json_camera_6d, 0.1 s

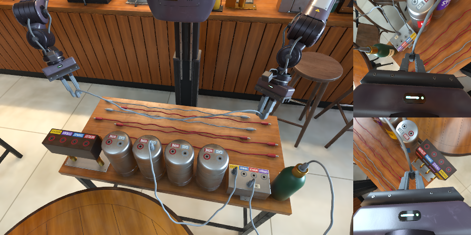R -388 -98 773, 35 83 44, -76 52 -39, 15. L 308 -13 720, -20 86 47, -53 -50 68, 15. Base. Camera 859, -3 -63 -78
{"right": {"position": [-0.388, -0.098, 0.773], "rotation": [0.555, 0.195, -0.809, -0.756, 0.525, -0.392], "gripper": 0.015}, "left": {"position": [0.308, -0.013, 0.720], "rotation": [-0.821, 0.116, -0.559, -0.535, -0.499, 0.682], "gripper": 0.015}, "base": [0.000, 0.000, 0.000]}

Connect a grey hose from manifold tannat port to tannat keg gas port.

{"right": {"position": [-0.381, -0.089, 0.756], "rotation": [0.468, 0.164, -0.868, -0.798, 0.501, -0.335], "gripper": 0.000}, "left": {"position": [0.304, -0.014, 0.693], "rotation": [-0.721, 0.084, -0.688, -0.640, -0.462, 0.614], "gripper": 0.000}, "base": [0.000, 0.000, 0.000]}
